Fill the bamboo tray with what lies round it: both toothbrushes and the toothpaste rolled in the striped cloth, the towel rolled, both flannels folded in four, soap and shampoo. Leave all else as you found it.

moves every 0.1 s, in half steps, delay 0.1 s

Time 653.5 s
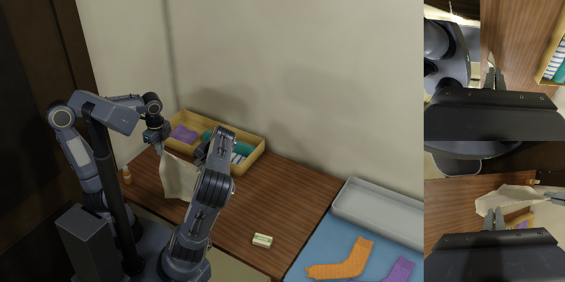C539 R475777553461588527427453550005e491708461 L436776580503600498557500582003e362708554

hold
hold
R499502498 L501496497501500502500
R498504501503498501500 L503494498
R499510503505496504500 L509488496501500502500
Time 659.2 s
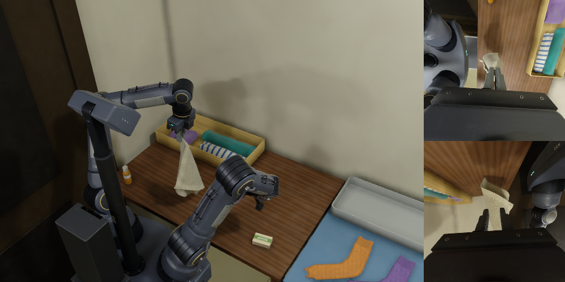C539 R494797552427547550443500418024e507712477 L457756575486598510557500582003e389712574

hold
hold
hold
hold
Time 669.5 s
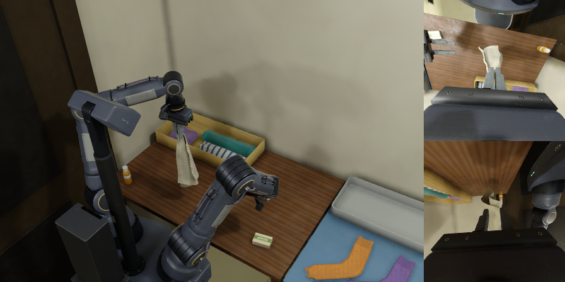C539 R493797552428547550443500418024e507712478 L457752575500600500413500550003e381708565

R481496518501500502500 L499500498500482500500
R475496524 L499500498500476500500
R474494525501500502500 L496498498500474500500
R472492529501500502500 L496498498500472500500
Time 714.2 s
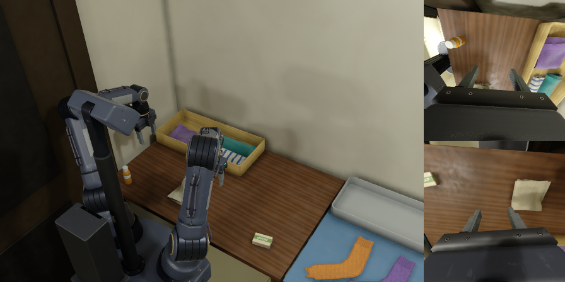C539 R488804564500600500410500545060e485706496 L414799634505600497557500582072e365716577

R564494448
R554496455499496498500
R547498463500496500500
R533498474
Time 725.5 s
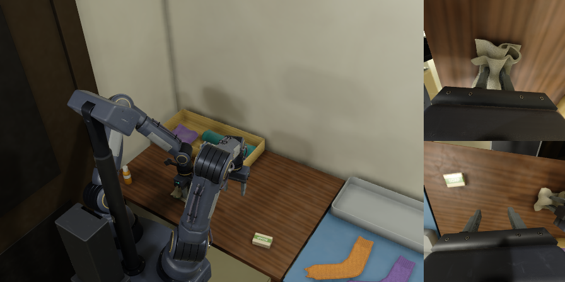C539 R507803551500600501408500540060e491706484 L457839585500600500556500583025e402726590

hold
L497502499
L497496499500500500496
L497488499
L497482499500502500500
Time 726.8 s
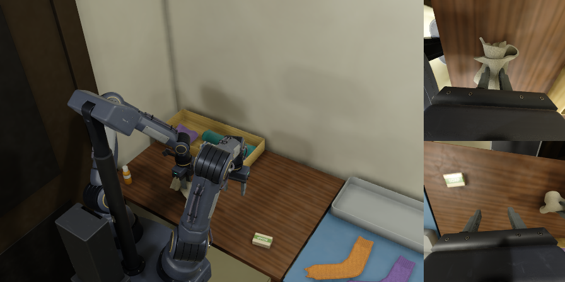C539 R507803551500600501408500540060e491706484 L456827587500600500557500582020e394721586

L495468511
L496480508
L498490504
hold
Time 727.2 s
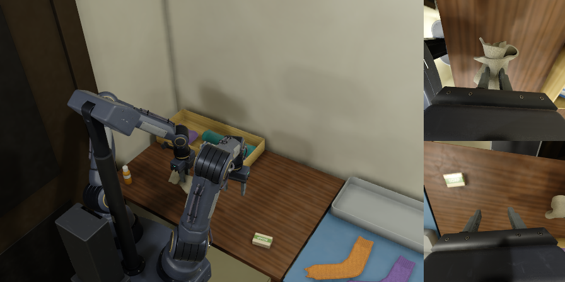C539 R507803551500600500408500540060e491706484 L456820590500600500557500582020e390719584

hold
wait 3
L497500499
hold
L497500499
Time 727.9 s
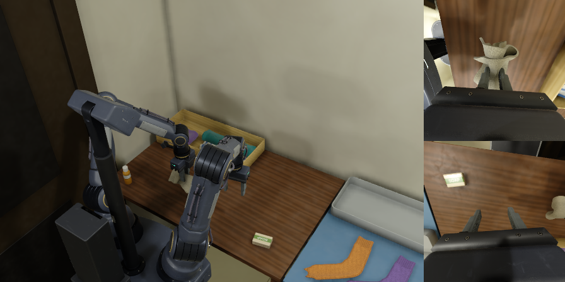C539 R507803551500600500408500540060e491706484 L456820590500600500557500582020e390719584

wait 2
L496496505
L493492515
L487486531502500499500
L484480543
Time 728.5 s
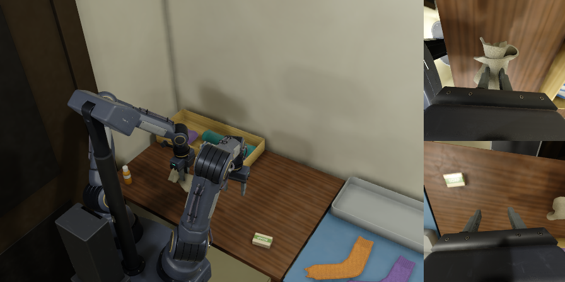C539 R507803551500600501408500540060e491706484 L455820591500600500557500582020e389719584

L479476558
L478474566502500499500
L473472577
L474470581504500499500
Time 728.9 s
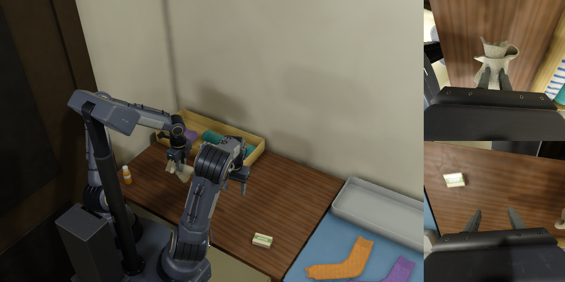C539 R507803551500600501408500540060e491706484 L451815603501600500557499582020e384719585

L473470587
L474472586503500498500
L476476588503500498500
L479478585503500498500
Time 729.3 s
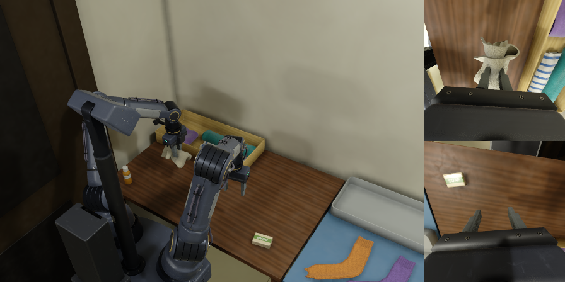C539 R507803551500600501408500540060e491706484 L446809621501600502557497582020e381720586

L483484577504500499500
L487488572
L490494570503500498500
L492498569505500497500
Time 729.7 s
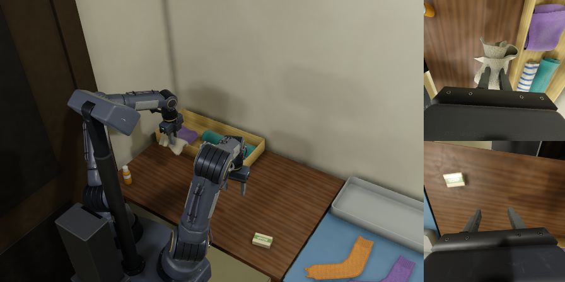C539 R507803551500600501408500540060e491706484 L442806638502600504557495582020e381724590

L495500567505500497500
L498498567505500497500
L500500570505500497500
L500500570505500497500
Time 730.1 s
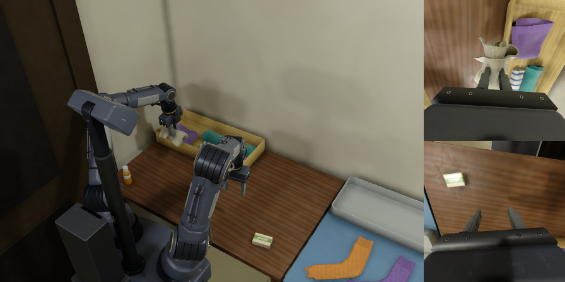C539 R507803551500600501408500540060e491706484 L441806652504600506557492582020e383729596

L501500568505500497500
L503500564506500498500
L504502558506500498500
L505502553505500497500
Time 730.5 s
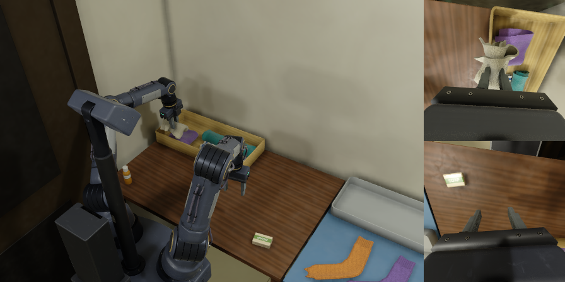C539 R507803551500600501408500540060e491706484 L441806667506599509557489582020e387736602

L505502545
L505504538503500498506
L506510530503500501500
L507516524499500503500
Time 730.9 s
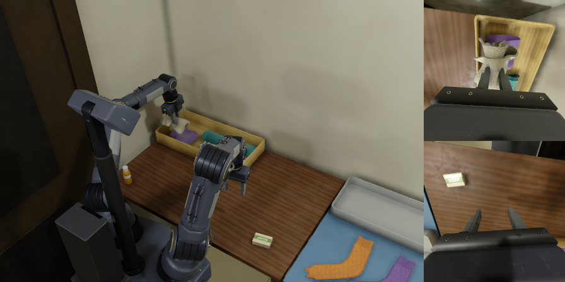C539 R507803551500600500408500540060e491706484 L442807677508599511556487581020e392744607

L506524520497500502500
L506530515497500502500
L504528512497500502500
L503518508497500502500
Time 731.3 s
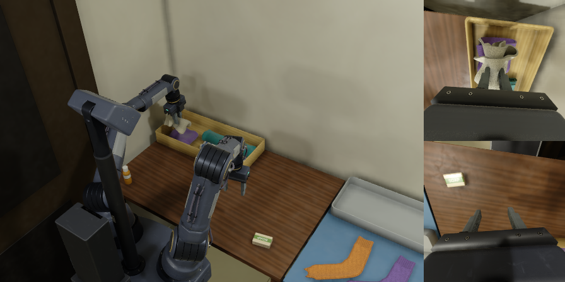C539 R507803551500600500408500540060e491706484 L443812682506599509557489582019e398752610

L501508502
hold
hold
hold
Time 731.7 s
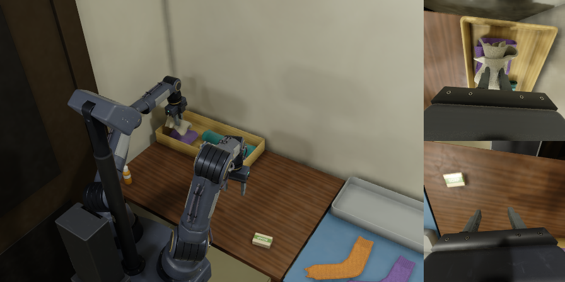C539 R507803551500600500408500540060e491706484 L444815683505600507557491582019e401756611

hold
hold
hold
L501496497
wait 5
L499502498
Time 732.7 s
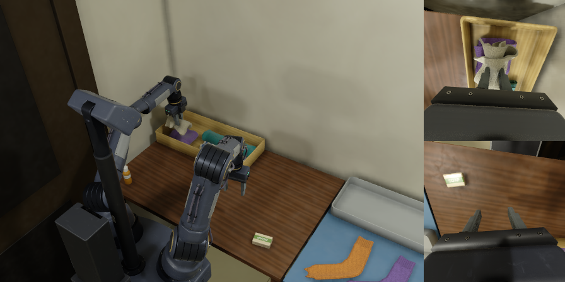C539 R507803551500600500408500540060e491706484 L444815683505600507557491582019e401756611

L499506498
L499510498498500501500
L501510497
L501510497498500501500
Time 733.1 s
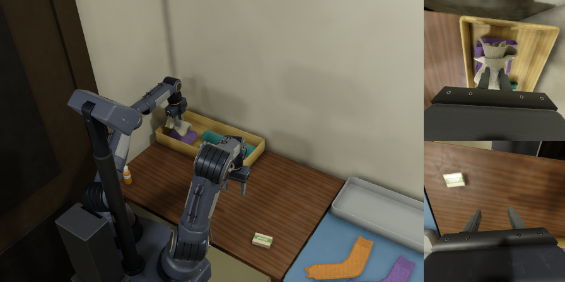C539 R507803551500600500408500540060e491706484 L444817683505600507557492582019e401757611

L498508497
L498510497498500501500
L498510497
L501510497498500501500
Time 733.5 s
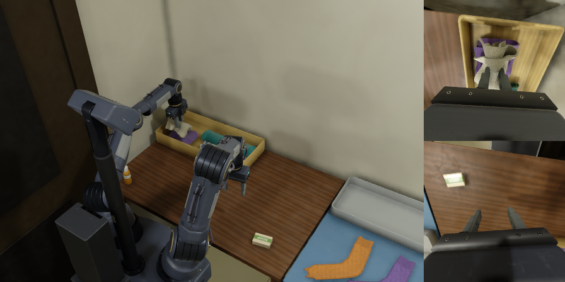C539 R507803551500600500408500540060e491706484 L444819683504600506557493582019e402758612

L499510498
L501510497499498503500
L498510497
L499510496498500501500
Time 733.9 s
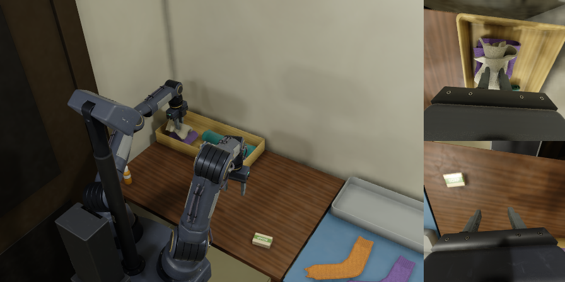C539 R507803551500600500408500540060e491706484 L444822683503600505556494583019e403760612

L498510497
L501510497498500501500
L499510496
L501510494498500501500
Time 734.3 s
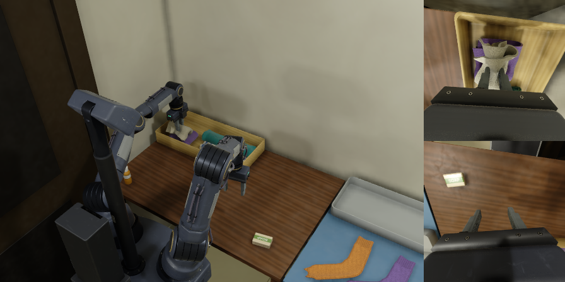C539 R507803551500600500408500540060e491706484 L444824683502600504556495582019e403761613

L499510496
L502510496498500501500
L502510496
L502510496
